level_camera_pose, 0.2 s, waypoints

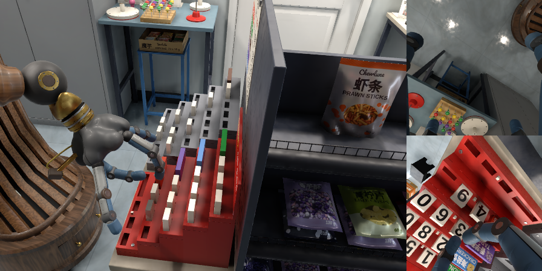R -122 531 502, 58 81 -8, 11 2 99, 195, tips 0 -142 158, -11 0 160, 0 140 160, -46 0 180. L -193 260 1461, 0 100 0, -29 0 -96, 195, tips 0 110 179, 110 0 179, 0 -110 179, -110 0 179. Camera 665, 2 62 78, 100 -4 0
R469633375558581492511502599195t500500500i500500500m500500500r500500500 L452565615500600500471500404195t500500500i500500500m500500500r500500500

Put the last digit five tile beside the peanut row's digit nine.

R471633388558581492511502599195r501500499
